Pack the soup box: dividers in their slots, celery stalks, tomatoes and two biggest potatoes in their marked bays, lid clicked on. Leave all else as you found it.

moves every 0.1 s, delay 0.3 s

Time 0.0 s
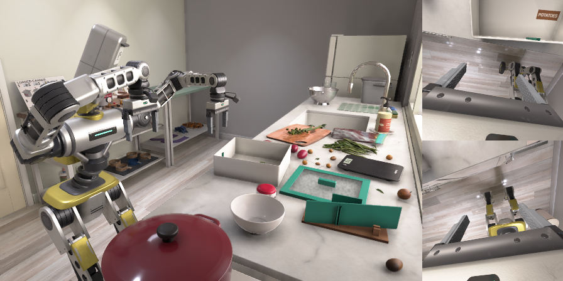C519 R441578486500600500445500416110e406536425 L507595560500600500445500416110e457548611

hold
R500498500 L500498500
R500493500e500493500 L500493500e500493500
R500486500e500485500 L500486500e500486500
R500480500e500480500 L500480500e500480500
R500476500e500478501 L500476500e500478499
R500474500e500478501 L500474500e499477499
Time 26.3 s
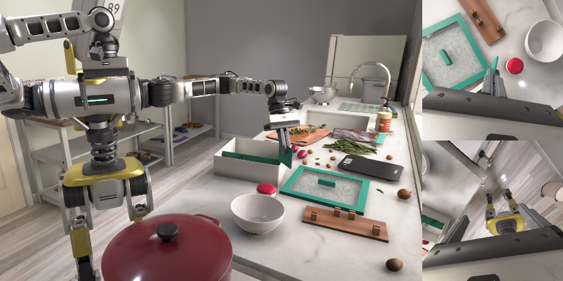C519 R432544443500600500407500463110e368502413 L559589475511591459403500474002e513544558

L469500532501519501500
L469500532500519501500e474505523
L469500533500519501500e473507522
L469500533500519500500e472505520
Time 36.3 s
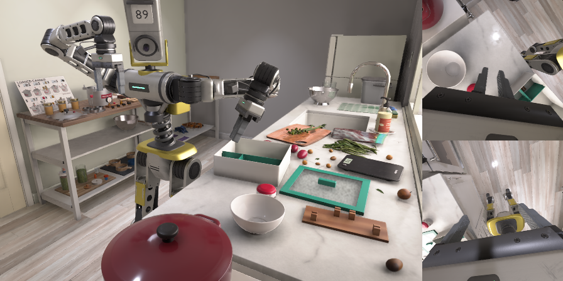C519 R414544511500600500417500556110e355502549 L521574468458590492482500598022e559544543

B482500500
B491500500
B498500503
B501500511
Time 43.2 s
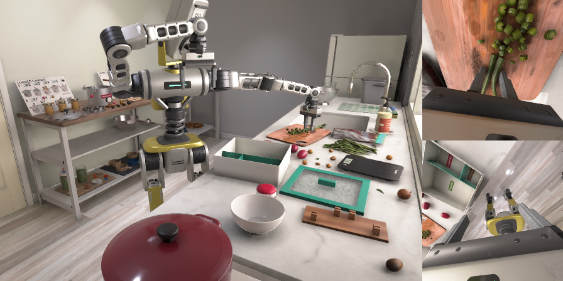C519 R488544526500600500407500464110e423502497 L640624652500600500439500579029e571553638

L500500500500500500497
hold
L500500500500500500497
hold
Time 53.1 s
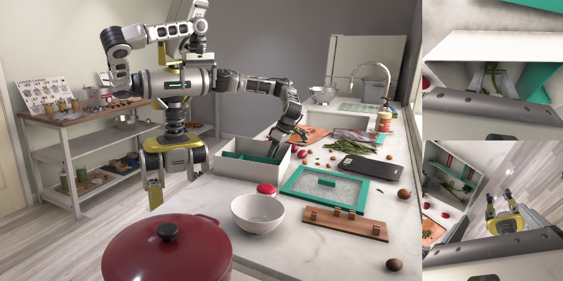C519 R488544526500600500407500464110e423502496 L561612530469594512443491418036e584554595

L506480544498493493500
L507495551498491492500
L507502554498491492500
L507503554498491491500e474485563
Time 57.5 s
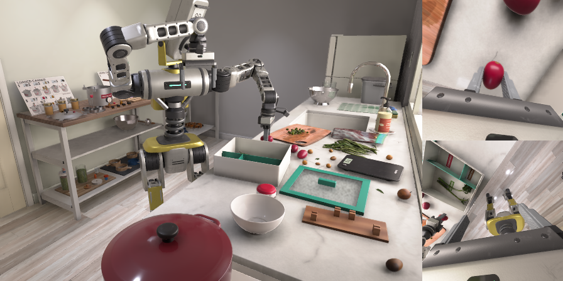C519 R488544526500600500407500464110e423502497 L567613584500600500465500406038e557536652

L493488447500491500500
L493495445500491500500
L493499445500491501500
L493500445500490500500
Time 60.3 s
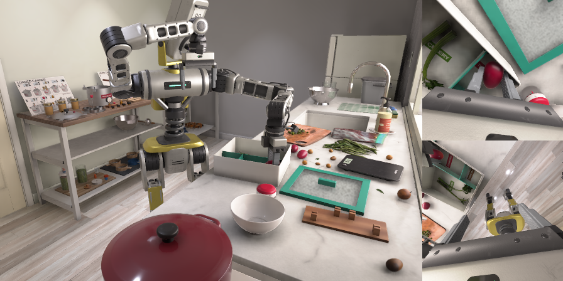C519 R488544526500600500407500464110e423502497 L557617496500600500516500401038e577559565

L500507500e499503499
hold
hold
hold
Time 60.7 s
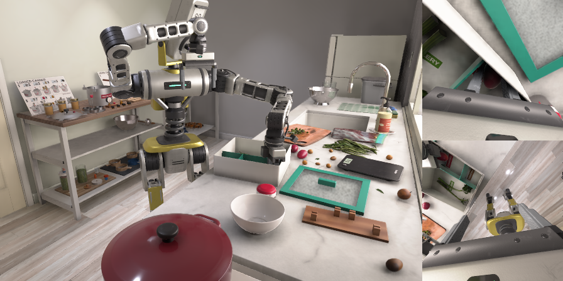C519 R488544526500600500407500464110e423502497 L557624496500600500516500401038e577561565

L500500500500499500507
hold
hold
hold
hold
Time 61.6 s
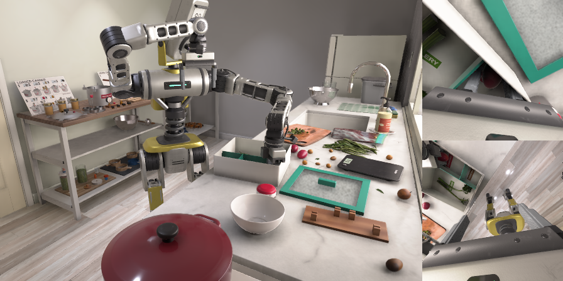C519 R488544526500600500407500464110e423502497 L557624496500600500517500401045e577561565

L501456501
L506452506500498500500
L512456515500495500503
L521471526500491501500
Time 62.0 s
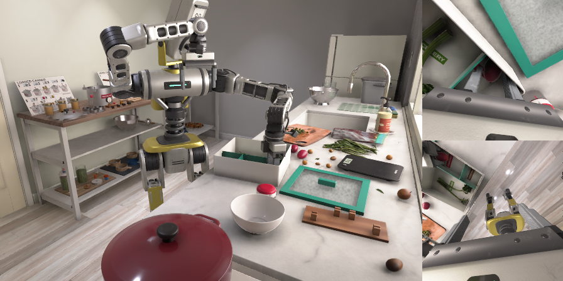C519 R488544526500600500407500464110e423502497 L557613496500600500517500401045e578556565

L528487535500487501500
L532497540501486500500e512492545
L533501540501486500500e509492546
L533502540500485500500e505497544
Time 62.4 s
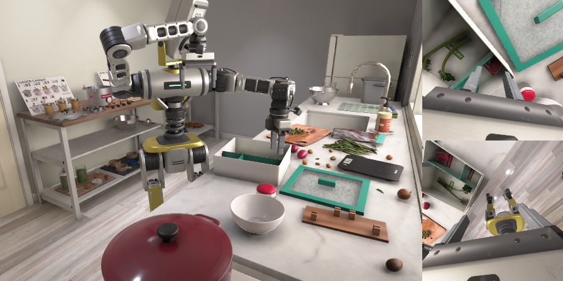C519 R488544526500600500407500464110e423502497 L564597505500600499527499404048e582551577

L533503540500485500500e502499543
L533503540501486500500e500495542
L532503541501486500500
L533502540500485500500
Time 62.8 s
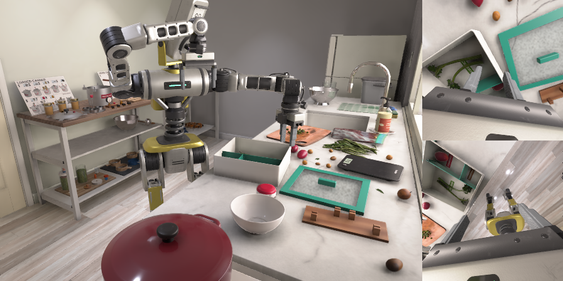C519 R488544526500600500407500464110e423502496 L578597523500600499547500412048e585549597

L533504539500485500500
L530512537500487500500
L526520532500489500500
L517523521500493500500
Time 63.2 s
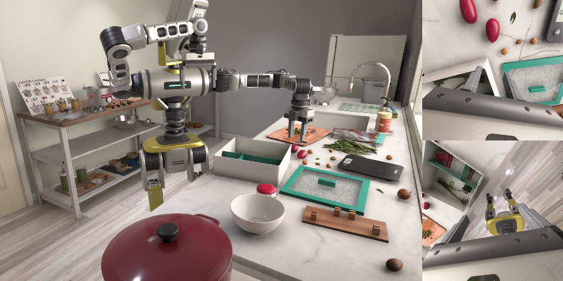C519 R488544526500600500407500464110e423502497 L592599540500600500566500425048e582546614

L507522509501497500500
L502516502
L500509500
L500503500
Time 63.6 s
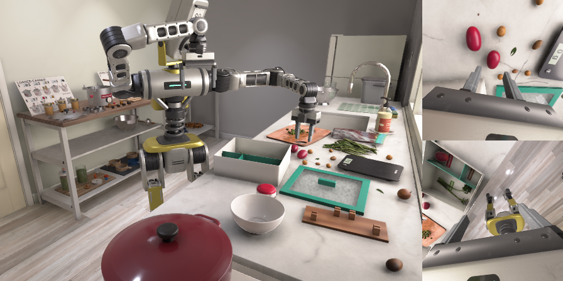C519 R488544526500600500407500464110e423502497 L601607552499600500575500434048e580545621

hold
hold
L500509499500499499500
L499520498
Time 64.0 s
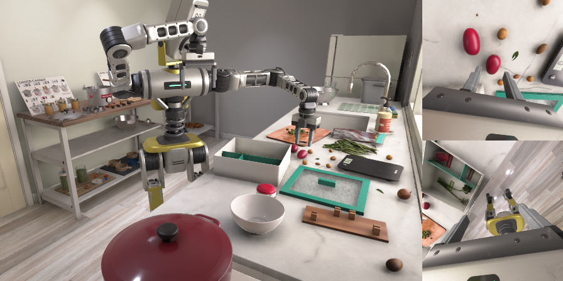C519 R488544526500600500407500464110e423502497 L602610552500600500576500435048e580545620

L499527499500499500500
L500529499
L500523500
L500513500
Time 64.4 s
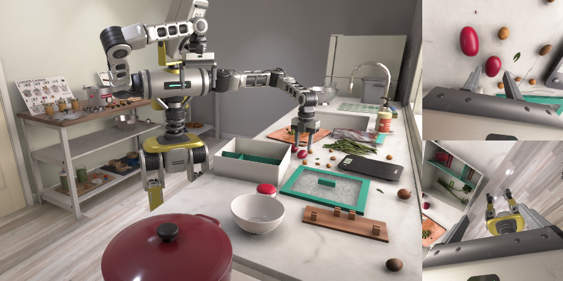C519 R488544526500600500407500464110e423502497 L601618552500600501576500436048e581546619

L500505500
L500502500
hold
L500500500500500500497
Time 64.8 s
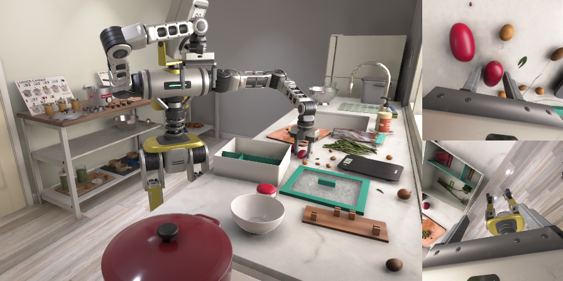C519 R488544526500600500407500464110e423502497 L602625552500600500577500436048e581547617

L500500500500500500496
L500500500500500500497
hold
L500499500499500500497
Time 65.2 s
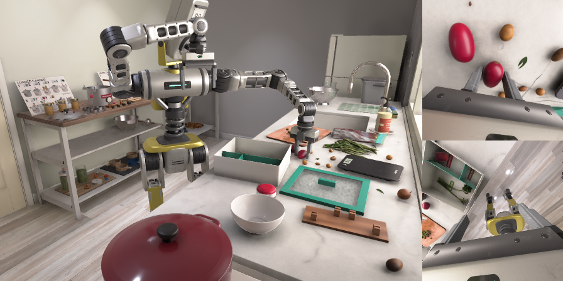C519 R488544526500600500407500464110e423502497 L602625552500600500577500436044e581547617

hold
L500500500500500500497
hold
hold
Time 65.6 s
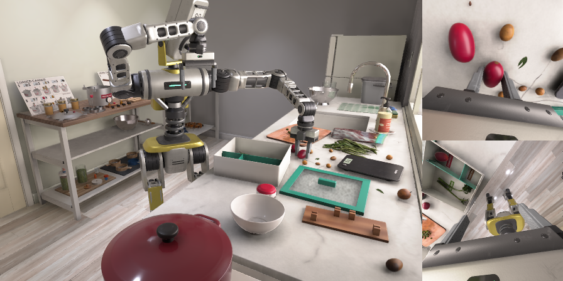C519 R488544526500600500407500464110e423502497 L602625552500600500577500436039e581547618

hold
L500490500
L499479499
L495464496500502500500
L489454493500504500500
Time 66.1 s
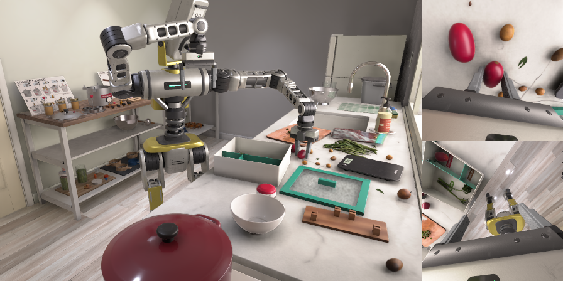C519 R488544526500600500407500464110e423502497 L602624552500600500577500436037e581547618

L478456486500506500500
L468465479500509500500
L461478473500512500500
L457489470501513500500
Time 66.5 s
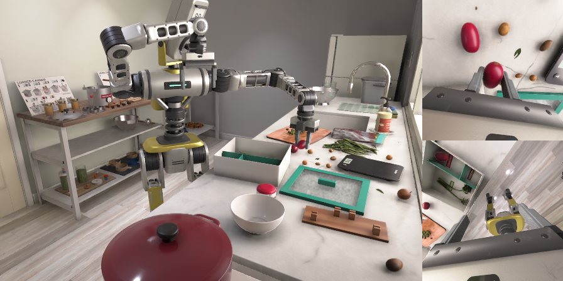C519 R488544526500600500407500464110e423502497 L598608550500600500574499433037e581545619

L455496469501514500500e508506466
L454499469500514501500e505505463
L454500469500514501500e504504462
L454500469500514501500
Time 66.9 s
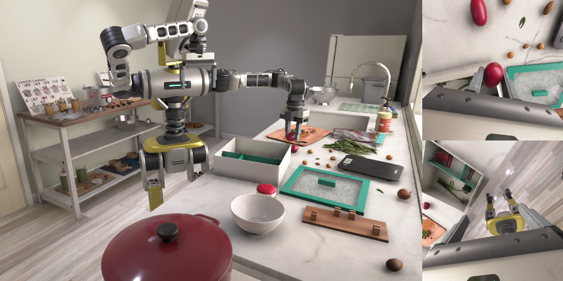C519 R488544526500600500407500464110e423502497 L581599537501600500561500420037e584548607

L454500469500514500500
L454500469499514500500
L454500469499514500500
L456500470500513500500
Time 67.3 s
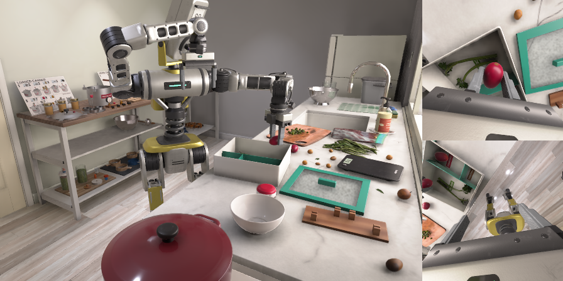C519 R488544526500600500407500464110e423502497 L563599525500600500545500410037e585549594

L463500475500511500500
L473500482500508501500
L484500489500505501500
L492500494
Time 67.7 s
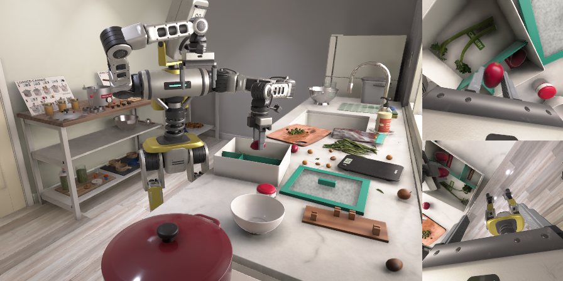C519 R488544526500600500407500464110e423502497 L541599510501600500523500403037e580552568

L497500498499501500500
hold
hold
hold
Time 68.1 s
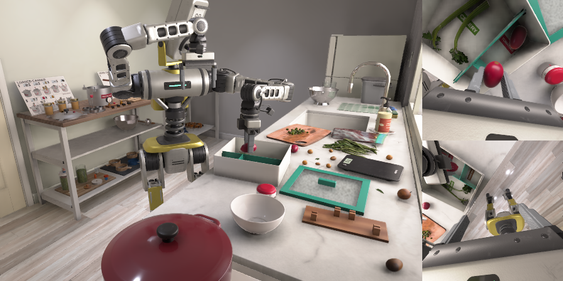C519 R488544526500600500407500464110e423502497 L535599506500600500517500401037e577553563

L500507500
L500516500
L500525500
L500530500e499508501
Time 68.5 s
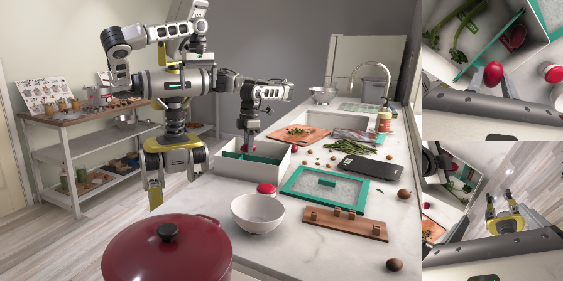C519 R488544526500600500407500464110e423502497 L535600506500600499516499401037e578554564

L500533500
L500533500
L500529500
L500521500
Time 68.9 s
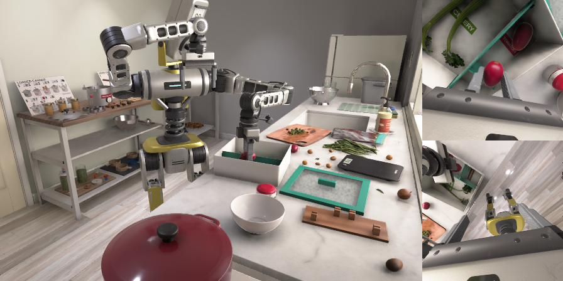C519 R488544526500600500407500464110e423502497 L535611506500600500516500401037e577558564

L500513500
L500507500
hold
hold
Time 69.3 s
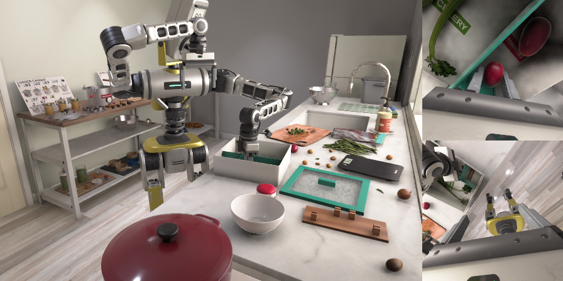C519 R488544526500600500407500464110e423502497 L535622506500600500516500401037e576562565

hold
L500500500500500500507
hold
hold
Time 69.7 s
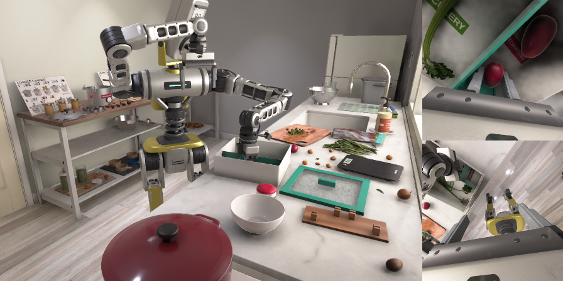C519 R488544526500600500407500464110e423502497 L535624506500600500516500401037e576562565

hold
hold
hold
L500491500
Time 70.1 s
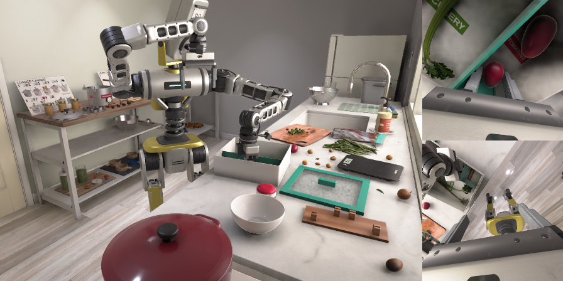C519 R488544526500600500407500464110e423502497 L535624506500600500516500401044e576562565

L500479500
L500464500
L501453502500499500500
L508451509501496500500e506477506
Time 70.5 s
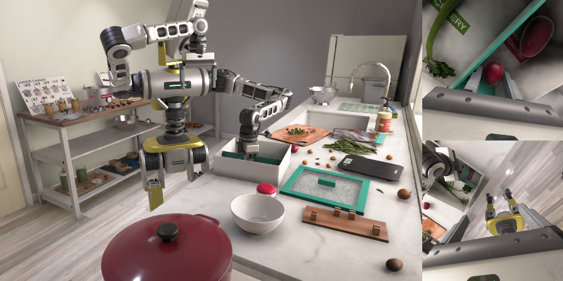C519 R488544526500600500407500464110e423502497 L535619506500600500516500401044e577561565

L517457517501493500505
L527473527500489500500
L535490535500485500500
L538499538500484500500
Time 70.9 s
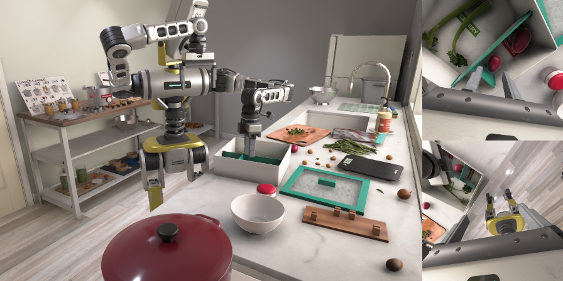C519 R488544526500600500407500464110e423502496 L539599510500600500522500402049e580552568

L538501539500484500500
L538502539501483500500
L538502539501483500500
L539502538500484500500
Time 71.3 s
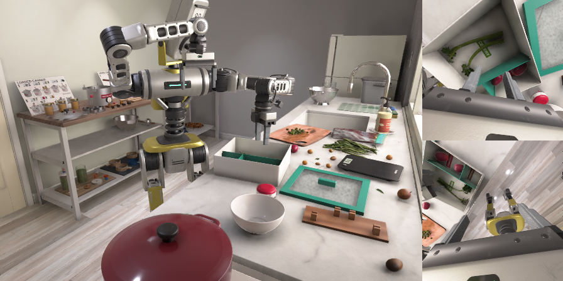C519 R488544526500600500407500464110e423502496 L554597526500600499544499410049e585550591

L539502539500484500500
L538502539501483500500
L538501539501483500500
L539501538500484500500e485493538
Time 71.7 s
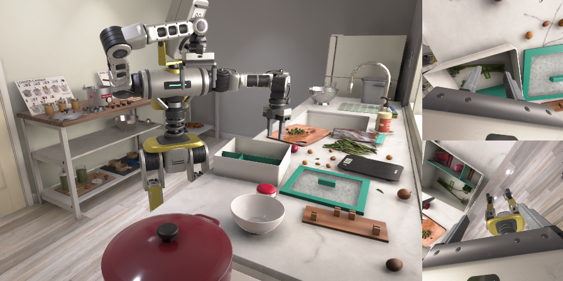C519 R488544526500600500407500464110e423502496 L571598543500600499565500424049e582546615

L538503538500484500500
L536510536500484500500
L532518533501486499500
L521523522500491499500
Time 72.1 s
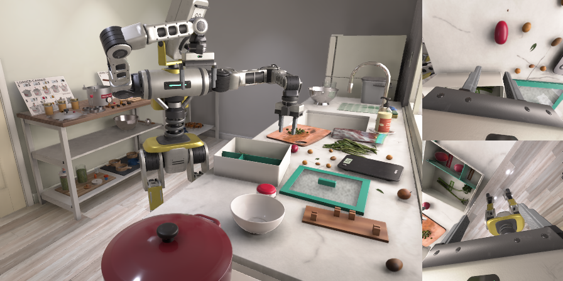C519 R488544526500600500407500464110e423502496 L588599560500600500582500443049e575542631

L510524510500496500500
L504517503
L501509500
L500503500
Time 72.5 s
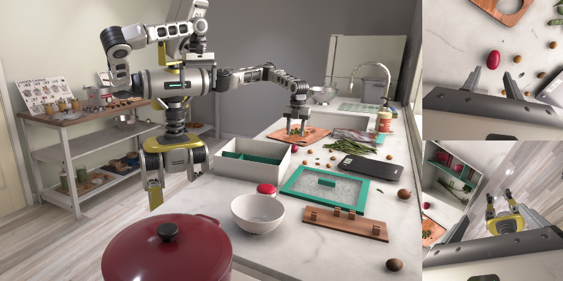C519 R488544526500600500407500464110e423502497 L597608570500600500590500455049e572540637

hold
hold
hold
L499505500500502500500
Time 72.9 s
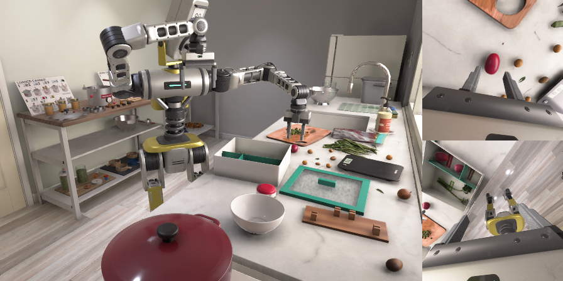C519 R488544526500600500407500464110e423502497 L597610571500600500590500455049e572540636

L499511500500504500500
L499519500500504500500
L500524500
L500524500500501500500
L500521500
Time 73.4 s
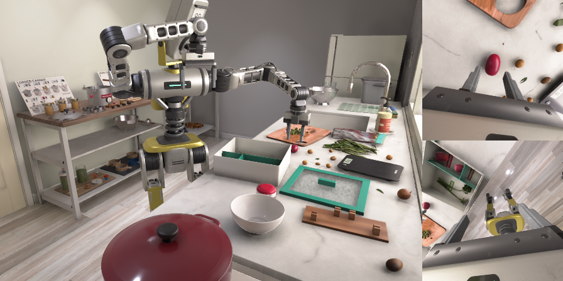C519 R488544526500600500407500464110e423502497 L597613571500600500588500452049e573540636

L500515500
L500508500
L500503500
hold
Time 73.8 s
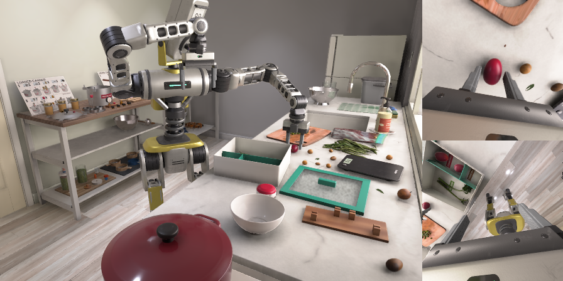C519 R488544526500600500407500464110e423502497 L597623571500600500587500451049e574541633

hold
L500500500500500500497
L500500500500500500496
hold
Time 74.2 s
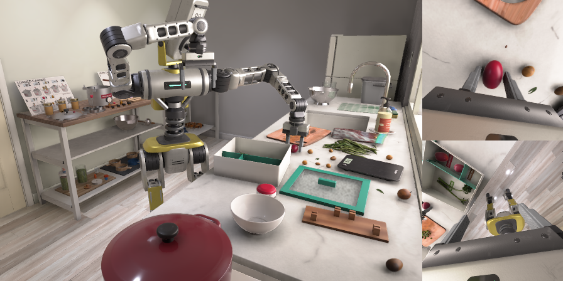C519 R488544526500600500407500464110e423502497 L597625570500600500587500451049e575541633

L500500500500500500497
hold
L500500500500500500497
hold
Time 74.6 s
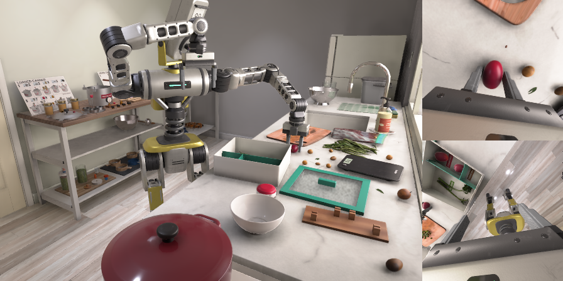C519 R488544526500600500407500464110e423502497 L597625570500600500587500451042e575541633

L500500500500500500497
hold
hold
hold
